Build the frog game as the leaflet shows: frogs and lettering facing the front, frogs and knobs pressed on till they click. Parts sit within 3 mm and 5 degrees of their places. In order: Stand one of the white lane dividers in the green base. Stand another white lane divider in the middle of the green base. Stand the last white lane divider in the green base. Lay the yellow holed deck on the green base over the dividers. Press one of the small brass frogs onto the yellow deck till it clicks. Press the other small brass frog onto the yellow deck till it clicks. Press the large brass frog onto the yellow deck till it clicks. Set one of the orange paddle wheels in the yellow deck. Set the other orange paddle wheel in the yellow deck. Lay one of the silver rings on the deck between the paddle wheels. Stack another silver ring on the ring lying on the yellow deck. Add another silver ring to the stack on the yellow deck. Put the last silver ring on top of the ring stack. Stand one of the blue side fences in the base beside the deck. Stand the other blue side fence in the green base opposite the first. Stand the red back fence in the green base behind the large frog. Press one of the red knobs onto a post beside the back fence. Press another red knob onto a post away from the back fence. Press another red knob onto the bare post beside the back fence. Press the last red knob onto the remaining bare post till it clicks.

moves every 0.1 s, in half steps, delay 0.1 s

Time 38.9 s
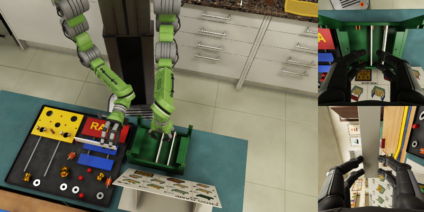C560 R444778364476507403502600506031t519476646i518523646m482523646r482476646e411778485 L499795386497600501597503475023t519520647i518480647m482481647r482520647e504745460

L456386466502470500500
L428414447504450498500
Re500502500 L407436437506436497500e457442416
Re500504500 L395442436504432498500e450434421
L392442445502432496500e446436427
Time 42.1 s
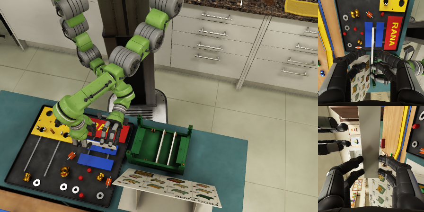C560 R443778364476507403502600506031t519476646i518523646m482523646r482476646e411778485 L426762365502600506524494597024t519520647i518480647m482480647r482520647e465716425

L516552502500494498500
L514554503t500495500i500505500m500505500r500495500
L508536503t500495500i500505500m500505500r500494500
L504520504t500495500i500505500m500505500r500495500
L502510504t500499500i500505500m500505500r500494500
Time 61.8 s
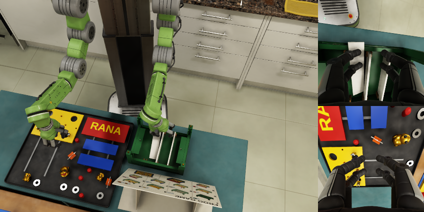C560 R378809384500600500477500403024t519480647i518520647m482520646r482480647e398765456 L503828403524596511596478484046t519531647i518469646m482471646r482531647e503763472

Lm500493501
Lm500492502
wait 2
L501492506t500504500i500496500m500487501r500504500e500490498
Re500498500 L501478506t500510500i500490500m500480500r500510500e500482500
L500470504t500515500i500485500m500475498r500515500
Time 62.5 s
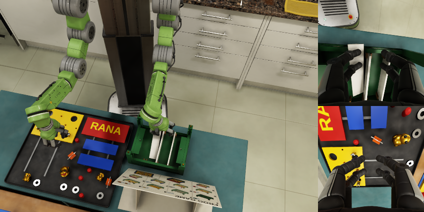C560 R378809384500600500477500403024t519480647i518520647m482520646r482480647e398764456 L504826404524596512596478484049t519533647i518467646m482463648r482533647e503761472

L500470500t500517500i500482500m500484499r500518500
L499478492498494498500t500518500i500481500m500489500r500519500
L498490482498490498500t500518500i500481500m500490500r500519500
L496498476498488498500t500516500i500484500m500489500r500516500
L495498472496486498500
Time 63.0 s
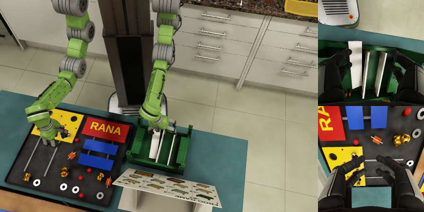C560 R378809384500600500477500403024t519480647i518520647m482520646r482480647e398764456 L503821401524596512597477489103t519560647i518441647m482440647r482559647e502760469

L497498472494484497500
L497496472494486497500
L495496472496486498500
L495496472496486498500
L497496472494486499500
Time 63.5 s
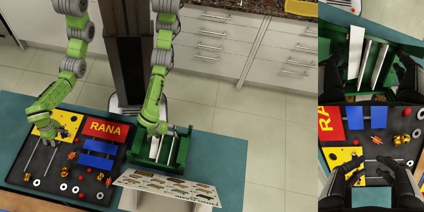C560 R378809384500600500477500403024t519480647i518520647m482520646r482480647e398764457 L502821393525596512597475503117t519567647i518434647m482433647r482566647e500759461

L497498472494486497500
L495498474496486496500
L495496474496486498500
L497496472494486499500
L497498472494486497500
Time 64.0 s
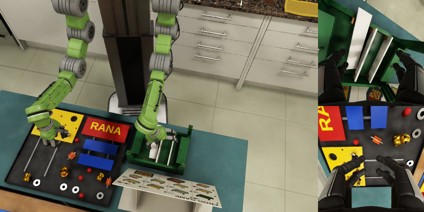C560 R378809384500600500477500403024t519480647i518520647m482520646r482480647e398764457 L500820385526596511595473517117t519567647i518434647m482433647r482566647e499758453

L497498472496486496500
L497498474496486498500
L498502478496488498500
L498506484496490498500
L497504492
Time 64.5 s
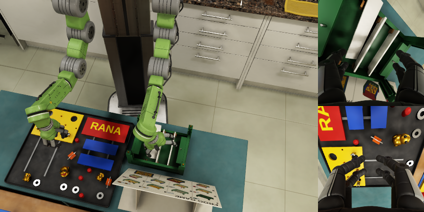C560 R378809384500600500477500403024t519480647i518520647m482520646r482480647e398764457 L499821378527596511591471530117t519567647i518434647m482433647r482566647e497757447

L500502498
hold
hold
L500510502498500500500
L500522502
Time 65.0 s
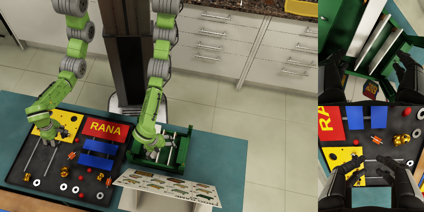C560 R378809384500600500477500403024t519480647i518520647m482520646r482480647e398764457 L499822377527596511590471532117t519567647i518434647m482433647r482566647e497757446

L502526502
L502526502
L500522502
L500516502
L500508502
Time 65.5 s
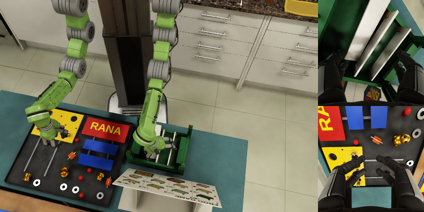C560 R378809384500600500477500403024t519480647i518520647m482520646r482480647e398764457 L499828377527596510590471532117t519567647i518434647m482433647r482566647e497759446

L502504504
hold
hold
hold
L503498508
L503498514
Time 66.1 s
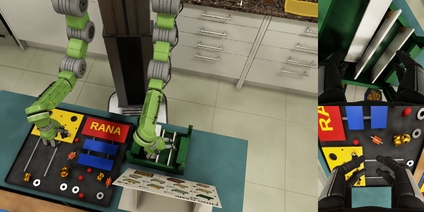C560 R378809384500600500477500403024t519480647i518520647m482520646r482480647e398764457 L499829377527596510590471532117t519567647i518434647m482433647r482566647e498760447

L506498521
L507496525
L509500531
L509500531
L509500531
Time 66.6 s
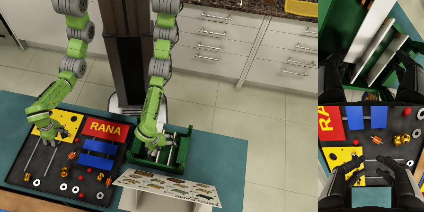C560 R378809384500600500477500403024t519480647i518520647m482520646r482480647e398764457 L501829383527596510590471532117t519567647i518434647m482433647r482566647e499763454

L509498529500500500500
L506498521
L503500514
hold
hold
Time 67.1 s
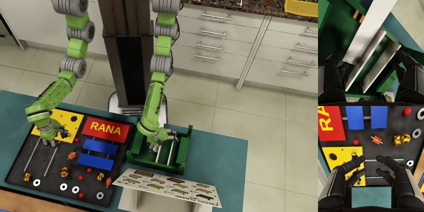C560 R378809384500600500477500403024t519480647i518520647m482520646r482480647e398764456 L502829389527596510590472532117t519567647i518434647m482433647r482566647e500764458

hold
L502500504
L503502508
L503502510
L503500512m500501500
L503494508
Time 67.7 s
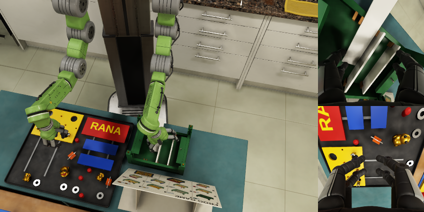C560 R378809384500600500477500403024t519480647i518520647m482520646r482480647e398764457 L503829390526596510590472532118t519567647i518433647m482432646r482566647e500764460

L500484502
L500466502
L500454504
L500466504
hold
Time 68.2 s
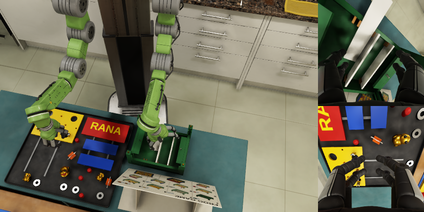C560 R378809384500600500477500403024t519480647i518520647m482520646r482480647e398764456 L503822390527596509590472532118t519567647i518433647m482433646r482566647e500762460

hold
L502500502
L502498504t500497500i500502500m500503500r500499499
L501492510500504504500t500492500i500508500m500509500r500493499
L498488516501508506500t500488500i500511500m500512500r500489500
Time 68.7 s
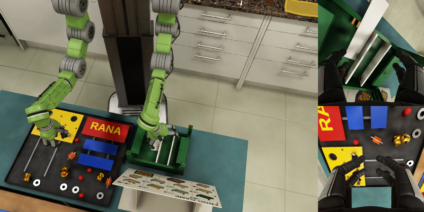C560 R378809384500600500477500403024t519480647i518520647m482520646r482480647e398764456 L503821391526596510591472531111t519564647i518436647m482437647r482564647e501762461

L499490526503514508500t500490500i500511500m500512500r500488500
L497494532503516508500t500493500i500511500m500512500r500488500
L498498534503518510500t500496500i500511500m500513500r500488500
L497500532503518510500t500496500i500511500m500512500r500488500
L497500532503516510500t500494500i500511500m500512500r500488500
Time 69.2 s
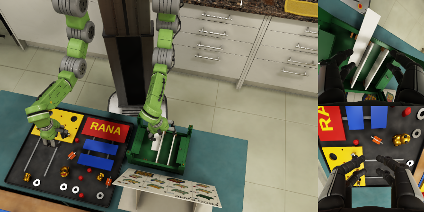C560 R378809384500600500477500403024t519480647i518520647m482520646r482480647e398764456 L502820399519598508596479516083t519552647i518453647m482456646r482546647e503763469

L498500534503516512500t500492500i500512500m500512500r500488500
L498498534503518512500t500491500i500512500m500505500r500489500
L495498533503518510500t500491500i500505500m500505500r500495500
L495498533503518510500t500491500i500505500m500504500r500496500
L498500534505518510500t500497500i500502500m500501500
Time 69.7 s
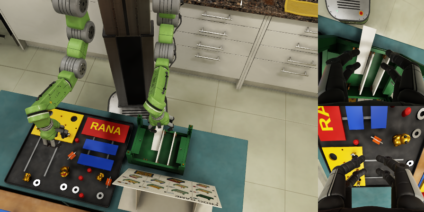C560 R378809384500600500477500403024t519480647i518520647m482520646r482480647e398764456 L500820407511599509599489500057t519539647i518466647m482466647r482533647e504763478

L498500534505516510500t500496499i500510498m500508499r500491498
L497500532503516510500t500498500i500502500m500501500r500499500
L497504532503518510500t500495500
L497508532503516510500t500498500i500501500m500502500r500500501
L498514524503512508500t500492499i500510498m500511498r500490498
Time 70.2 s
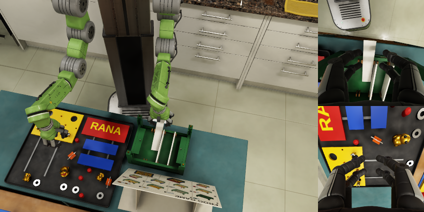C560 R378809384500600500477500403024t519480647i518520647m482520646r482480647e398764456 L499821416504599511599498484047t519534647i518470647m482469646r482530647e506763486

Re500502498 L499520514500508504500t500498500i500498500m500499500r500501500e501496510
L499522508
L500520504i500493501
L500518502
L500514502
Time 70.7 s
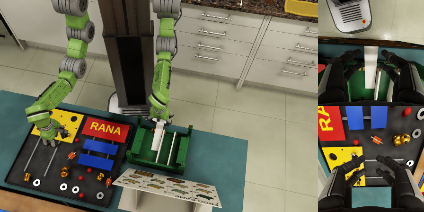C560 R378809384500600500477500403024t519480647i518520647m482520646r482480647e398765456 L499826418502599511598500480046t519531647i518469647m482469646r482531647e506764487

hold
hold
hold
L502512502
L502522502502500500500
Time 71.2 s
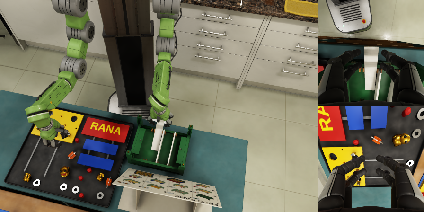C560 R378809384500600500477500403024t519480647i518520647m482520646r482480647e398765456 L499828418502599511598500480047t519531647i518469647m482469646r482531647e506764487

L500522502
L500514502
L500508502
hold
hold
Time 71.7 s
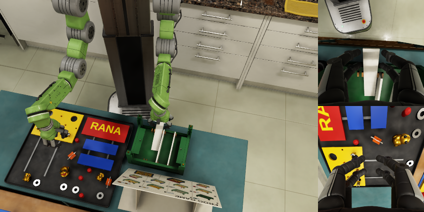C560 R378809384500600500477500403024t519480647i518520647m482520646r482480647e398765456 L499832418503599512598500480047t519531647i518469647m482469646r482531647e506766487

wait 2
Lt500494500i500506500m500505500r500494500
Lt500489500i500511500m500511500r500489500
Lt500488500i500512500m500512500r500488500
Lt500496500i500507500m500508500r500493500
Lt500490496i500515495m500514495r500486495
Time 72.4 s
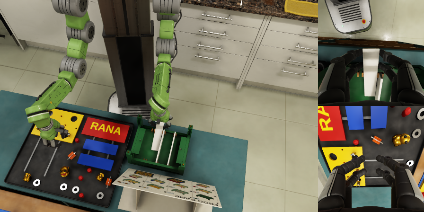C560 R378809384500600500477500403024t519480647i518520647m482520646r482480647e398765456 L499832418502599512598500480034t519524648i518475648m482475647r482525648e506766487

Lt500480491i500530487m500528488r500471487
Lt500472486i500539479m500538480r500461479
Lt500474488i500534481m500535481r500465481
Lt500485494i500518491m500521490r500479490
L502498502t500487495i500515494m500518492r500483492
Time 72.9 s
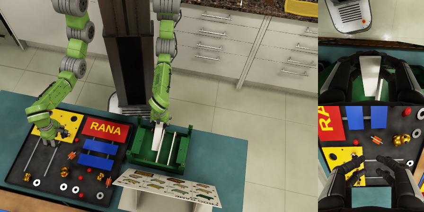C560 R378809384500600500477500403024t519480647i518520647m482520646r482480647e398765456 L499832418502599512598500480000t519507641i518497638m482494640r482504639e506766487

Lt500489496i500514495m500517493r500484493
Lt500492498i500509497m500512496r500489496
Lt500495500i500504500m500507499r500494499
L500498502t500497500i500501501m500503500r500497500
L500494502t500498500i500499501m500502500r500499500
L500490502t500499500i500499501m500500501r500500501
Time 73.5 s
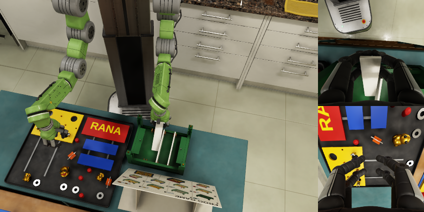C560 R378809384500600500477500403024t519480647i518520647m482520646r482480647e398765456 L499831418502599512598500480000t519508644i518495643m482493643r482506643e506765487

L500486502t500505501i500494502m500496501r500505502
L500480502i500493502m500495501r500506502
L498472502t500505501i500493502m500495501r500506501
L494466503t500505501i500492502m500493502r500508502
L494464503t500504501i500494502
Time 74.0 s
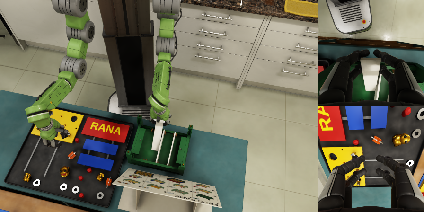C560 R378809384500600500477500403024t519480647i518520647m482520646r482480647e398765456 L499825418502599512598500480011t519514646i518487645m482487645r482513645e506764487

L496476502
hold
hold
L500504502t500502500i500499500m500499500r500501500
L500508504t500507500i500494500m500494500r500506500
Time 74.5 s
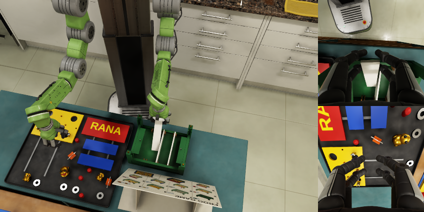C560 R378809384500600500477500403024t519480647i518520647m482520646r482480647e398765456 L498823418503599512598500480018t519517646i518483647m482483646r482517647e506763487

L500514504t500506500m500494500
L500518504
L500522504
L500522504
L500522504
